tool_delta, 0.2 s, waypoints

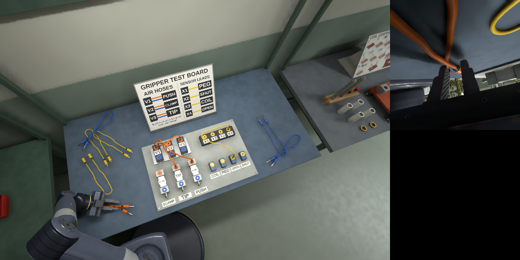R -366 1065 27, 75 65 -7, 8 1 100, 21. Base. Camera 1086, 3 92 39, 100 -3 0

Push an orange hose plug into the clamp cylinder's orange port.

R493500514499500500499 B500500500
